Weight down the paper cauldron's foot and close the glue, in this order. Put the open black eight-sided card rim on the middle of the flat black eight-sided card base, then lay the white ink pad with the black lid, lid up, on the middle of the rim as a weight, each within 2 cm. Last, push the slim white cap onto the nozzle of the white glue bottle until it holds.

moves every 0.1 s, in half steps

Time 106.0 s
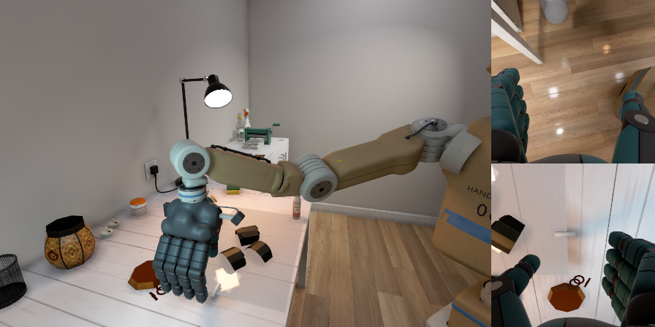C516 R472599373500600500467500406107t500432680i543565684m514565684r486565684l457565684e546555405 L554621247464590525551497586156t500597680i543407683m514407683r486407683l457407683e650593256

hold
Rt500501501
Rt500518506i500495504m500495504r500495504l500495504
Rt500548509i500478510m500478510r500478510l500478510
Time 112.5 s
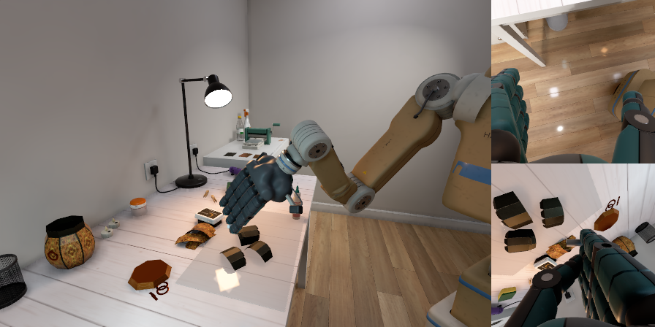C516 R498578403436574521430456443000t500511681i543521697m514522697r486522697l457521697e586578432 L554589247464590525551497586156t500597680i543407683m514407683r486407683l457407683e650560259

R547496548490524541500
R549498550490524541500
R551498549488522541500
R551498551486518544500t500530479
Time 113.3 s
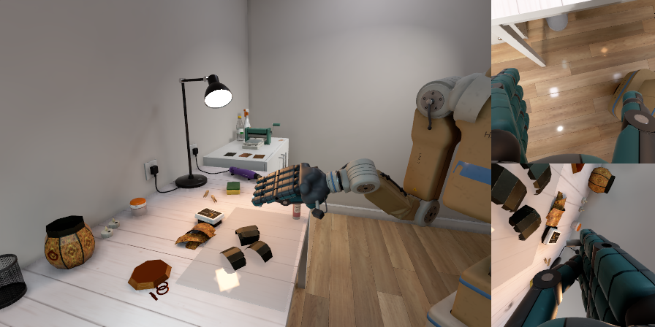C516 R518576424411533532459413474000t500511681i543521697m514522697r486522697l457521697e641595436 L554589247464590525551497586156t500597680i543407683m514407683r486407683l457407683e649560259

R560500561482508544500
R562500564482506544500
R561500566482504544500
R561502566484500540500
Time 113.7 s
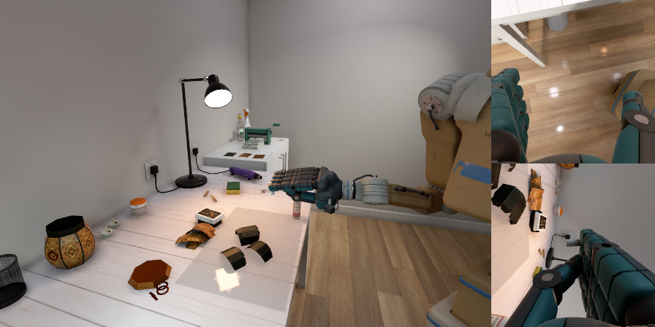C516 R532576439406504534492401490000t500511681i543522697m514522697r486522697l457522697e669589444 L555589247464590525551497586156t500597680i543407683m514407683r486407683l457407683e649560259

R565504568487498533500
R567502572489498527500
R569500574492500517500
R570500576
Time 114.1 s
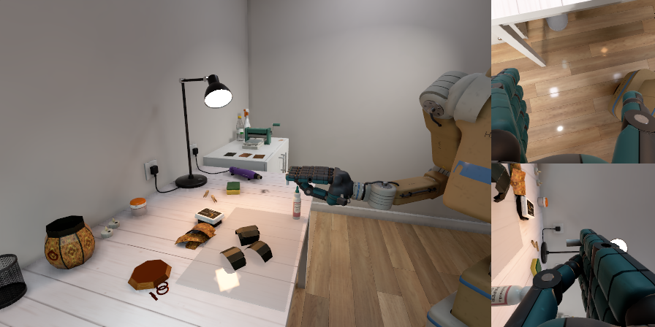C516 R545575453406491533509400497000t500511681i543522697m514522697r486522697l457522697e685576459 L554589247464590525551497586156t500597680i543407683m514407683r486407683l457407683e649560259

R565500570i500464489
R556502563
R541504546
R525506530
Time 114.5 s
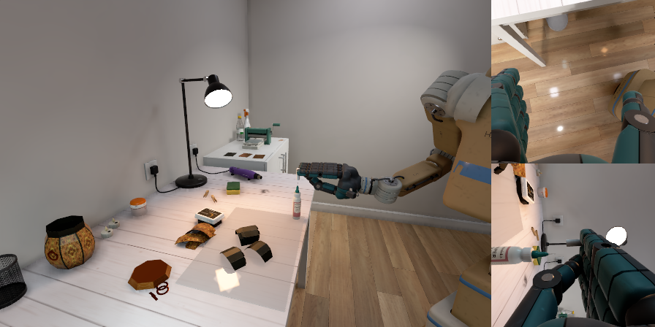C516 R557576465406491533509400497000t500511681i543522697m514522697r486522697l457522697e694561473 L554589247464590525551497586156t500597680i543407683m514407683r486407683l457407683e649560259

R513504515
Ri500465489
Rt500529478
hold
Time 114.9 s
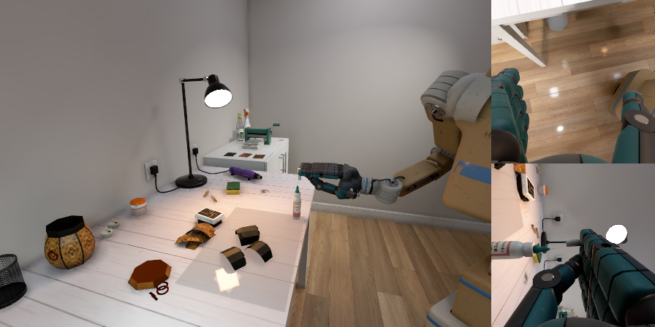C516 R559577467406490533509400497000t500511681i543522697m514522697r486522697l457522697e695560474 L554589247464590525551497586156t500597680i543407683m514407683r486407683l457407683e649560259

hold
R502498502
R500500502
R498502504
hold
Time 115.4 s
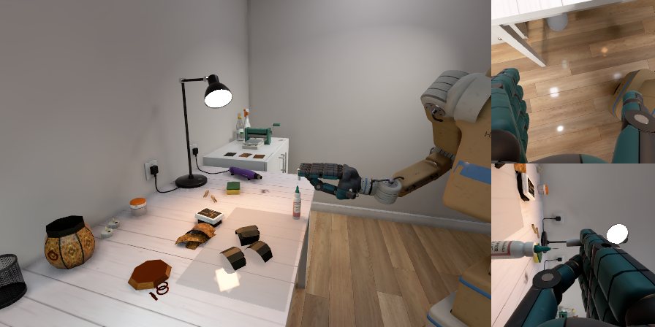C516 R558577467406490534509400497000t500511681i543522697m514522697r486522697l457522697e694560475 L554589247464590525551497586156t500597680i543407683m514407683r486407683l457407683e649560259

hold
hold
R503500506500500502500
R503504510
R501508514498500502500
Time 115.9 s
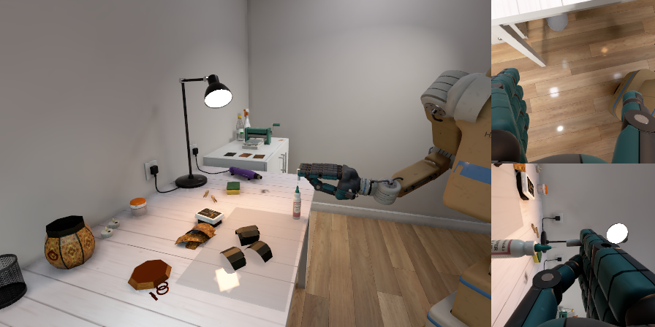C516 R558578468406490533510401497000t500511681i543522697m514522697r486522697l457522697e694560476 L554589247464590525551497586156t500597680i543407683m514407683r486407683l457407683e649560259

R501510514
R503510510
R503512506
R502514502
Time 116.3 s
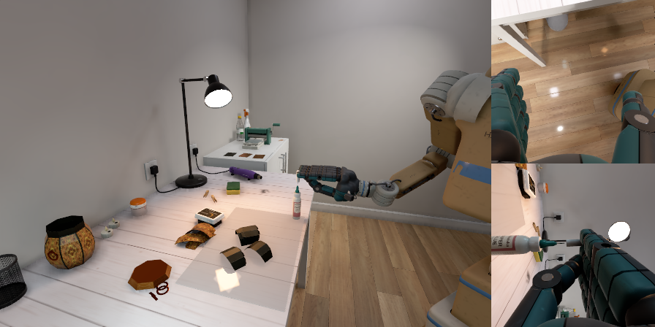C516 R558580470406489533511401498000t500511681i543522697m514522697r486522697l457522697e693559477 L554589247464590525551497586156t500597680i543407683m514407683r486407683l457407683e649560259

R502512500
R502512500
R502512502
R502512500
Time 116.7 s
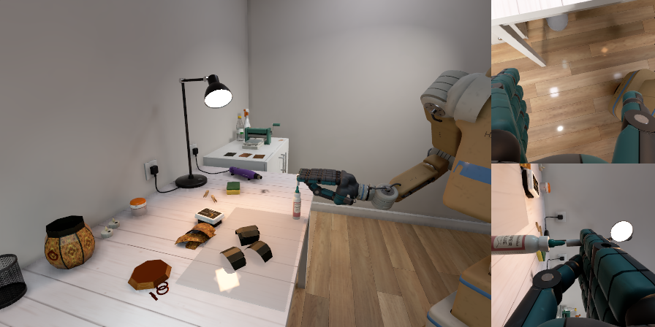C516 R558584470406489534511401498000t500511681i543522697m514522697r486522697l457522697e693561475 L554589247464590525551497586156t500597680i543407683m514407683r486407683l457407683e649560259

R502512500
R502514502
R502514502
R502512500
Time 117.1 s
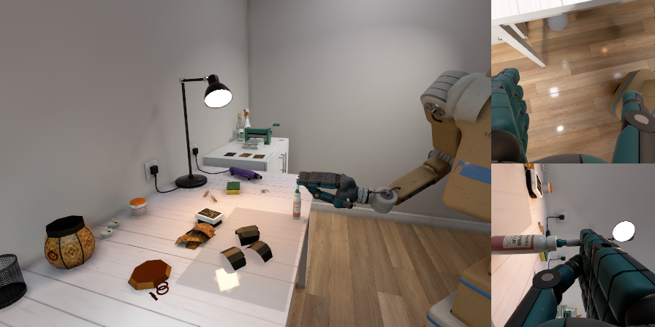C516 R558587470406489534511401498000t500511681i543522697m514522697r486522697l457522697e693563473 L554589247464590525551497586156t500597680i543407683m514407683r486407683l457407683e649560259

R502510500
R504506500i500466489
R504506502
R504508502
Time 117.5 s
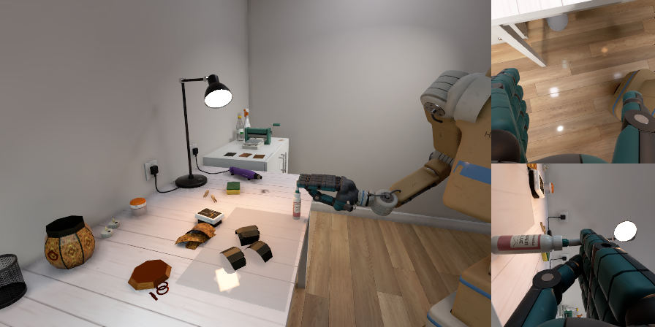C516 R559590470406489534511401498000t500511681i543522697m514522697r486522697l457522697e693564472 L554589247464590525551497586156t500597680i543407683m514407683r486407683l457407683e649560259

R504506500i500484496
R506504499i500491498
R506504499i500492499
R506504499t500529479i500492499
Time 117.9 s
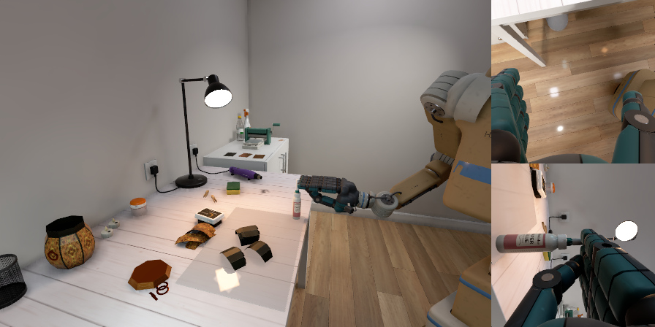C516 R559591470406489534511401498000t500511681i543523697m514523697r486523697l457523697e693564470 L554589247464590525551497586156t500597680i543407683m514407683r486407683l457407683e649560259

R506502499i500492499l500492499
R508502497i500493499l500493499
R512502497
R514500497
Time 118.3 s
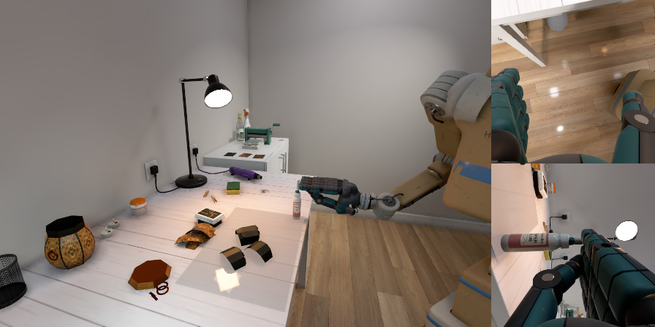C516 R561592469406489534511401498000t500512680i543524697m514524697r486524697l457524697e695564468 L554589247464590525551497586156t500597680i543407683m514407683r486407683l457407683e649560259

R512498499
R508498499
hold
hold
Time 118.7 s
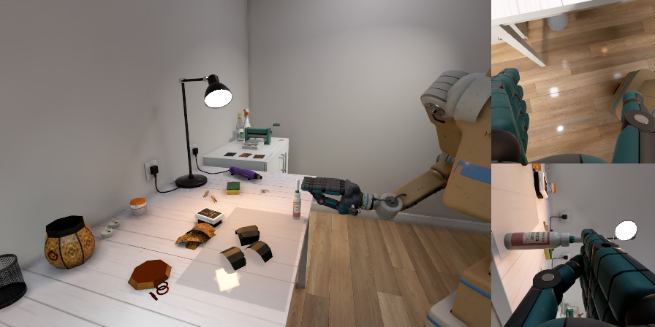C516 R562592469406489534511401498000t500512680i543524697m514524697r486524697l457524697e696564467 L554589247464590525551497586156t500597680i543407683m514407683r486407683l457407683e649560259

hold
R502488502m500493499r500493499
R502476502
R502466500
R500462500
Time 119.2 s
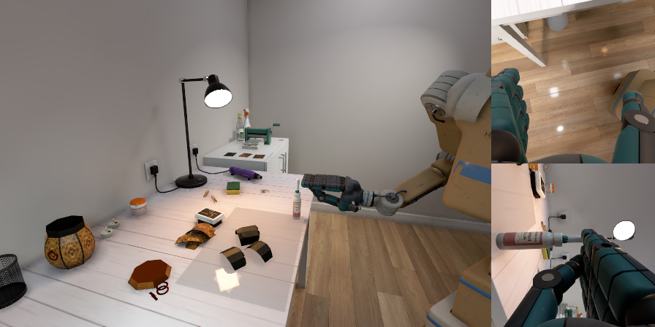C516 R562588469406489534510401498000t500512680i543524697m514524697r486524697l457524697e697562469 L554589247464590525551497586156t500597680i543407683m514407683r486407683l457407683e649560259

R498462504
R495468511
R488480517500500502500
R482492522
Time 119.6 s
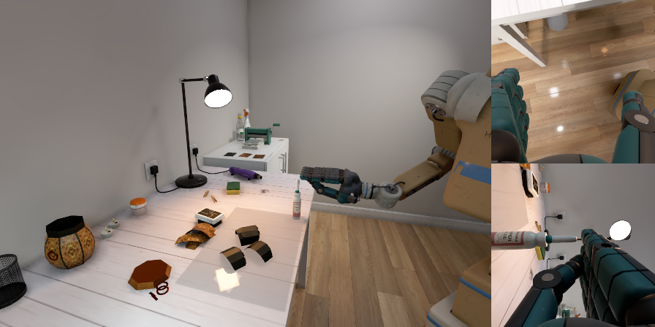C516 R561582471406489533511401498000t500512680i543524697m514524697r486524697l457524697e695559476 L554589247464590525551497586156t500597680i543407683m514407683r486407683l457407683e649560259

R482500522
R486504519
R493508511
R500512502
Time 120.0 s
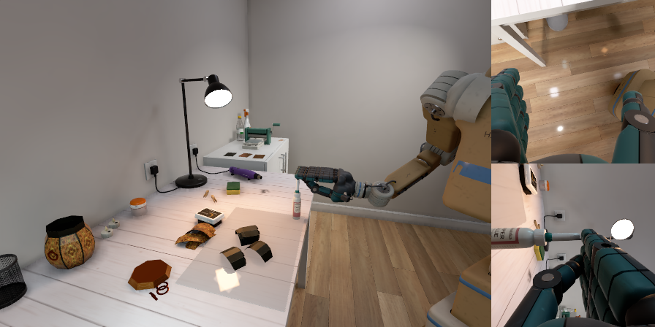C516 R557583475406489533511401498000t500512680i543524697m514524697r486524697l457524697e690558482 L554589247464590525551497586156t500597680i543407683m514407683r486407683l457407683e649560259

R504512500
R504510500i500494499
R502512502i500493499l500493499
R500514502i500491499
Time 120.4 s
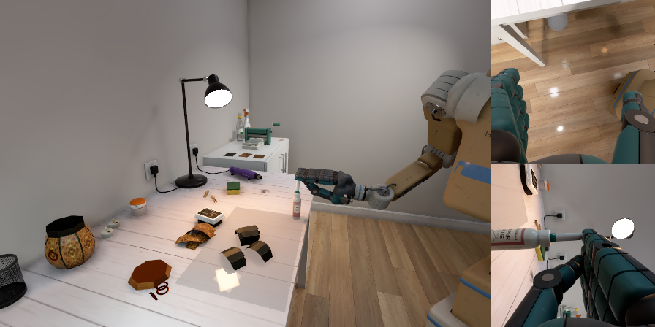C516 R557585474407488534512401498000t500513680i543525697m514525697r486525697l457525697e690560480 L555589247464590525551497586156t500597680i543407683m514407683r486407683l457407683e649560259

R502516504i500489498
R502516504i500487498
R502516504i500485497
Ri500483497 L500496502
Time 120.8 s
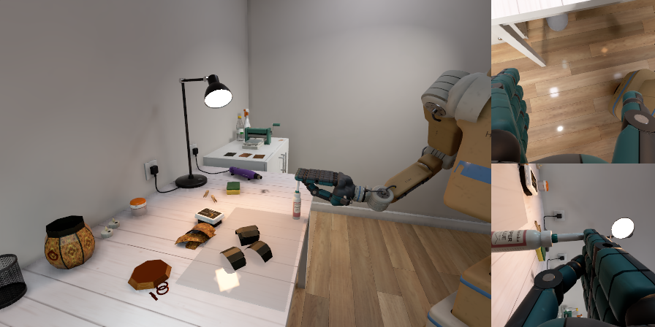C516 R557586474407487534514401499000t500514679i543527697m514527697r486527697l457527697e689561479 L555589247464590525551497586156t500597680i543407683m514407683r486407683l457407683e649560259

Ri500481496
Ri500479496m500490499r500490499
R503510506i500477495
R503502506i500475494
R504490504i500474494
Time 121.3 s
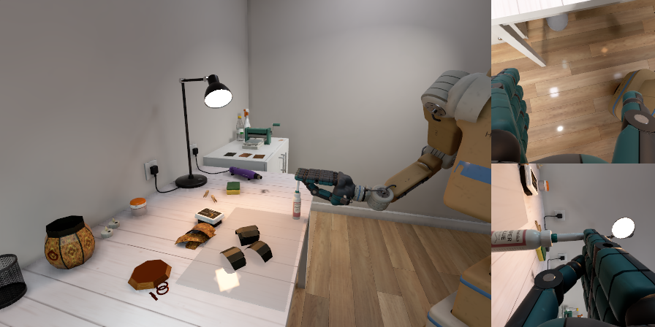C516 R557585474407488534513401499000t500514679i543526697m514526697r486526697l457526697e689560479 L554590247464590525551497586156t500597680i543407683m514407683r486407683l457407683e649560259

R506476501t500526480i500473493
R512464499i500472493l500490499
R531454491i500482496m500492499r500492499
R553452485i500488498
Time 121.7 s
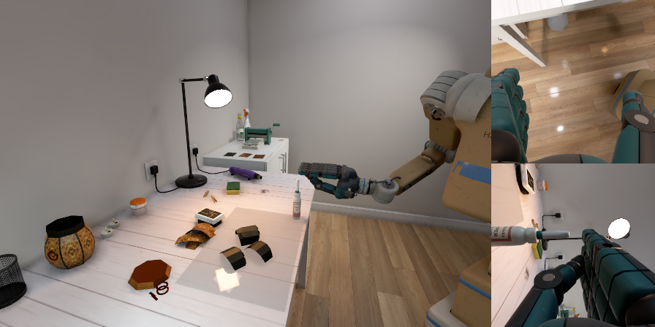C516 R562578473406489534511401498000t500514680i543525697m514525697r486525697l457525697e693555481 L554589247464590524551497586156t500597680i543407683m514407683r486407683l457407683e649560259

R564450480i500490498
R562454478
R547466483i500491499m500492499r500492499
R527478491
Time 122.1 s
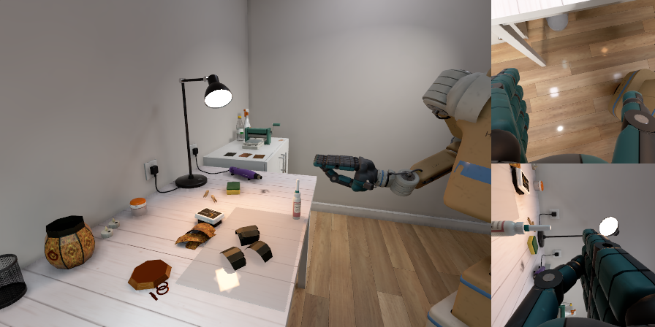C516 R572570469407489534511401498000t500514680i543526697m514526697r486526697l457526697e708548470 L555589247464590525551497586156t500597680i543407683m514407683r486407683l457407683e649560259

R512488497m500492499r500492499l500491499
hold
Ri500492499
hold
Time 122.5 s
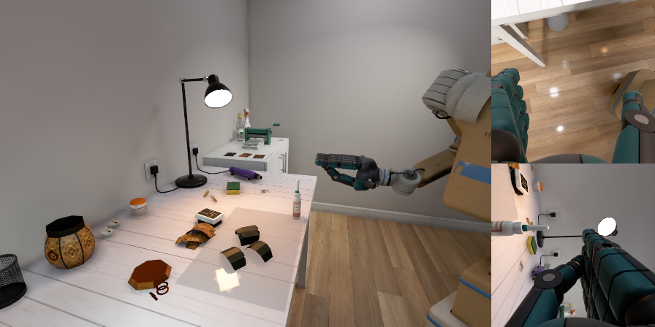C516 R574569469406489534511401498000t500514680i543526697m514526697r486526697l457525697e710547468 L554589247464590525551497586156t500597680i543407683m514407683r486407683l457407683e649560259

hold
hold
hold
hold
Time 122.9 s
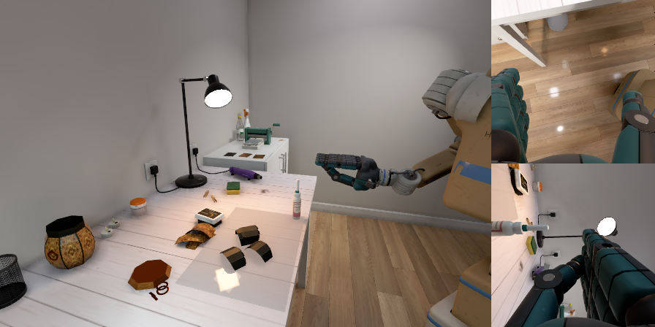C516 R574569469406489534511401498000t500514680i543526697m514526697r486526697l457525697e710547468 L554589247464590525551497586156t500597680i543407683m514407683r486407683l457407683e649560259

hold
R502498502
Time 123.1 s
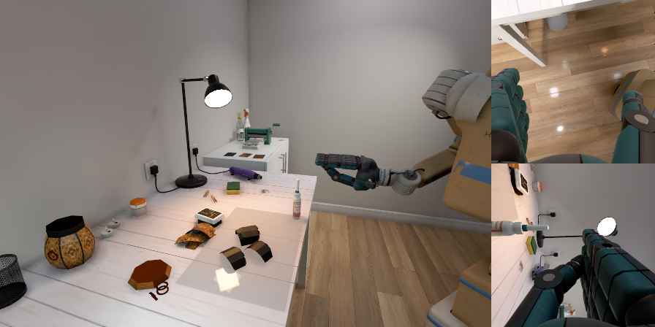C516 R574569469406489534511401498000t500514680i543526697m514526697r486526697l457525697e710547468 L554589247464590525551497586156t500597680i543407683m514407683r486407683l457407683e649560259

Rm500493499r500493499
done
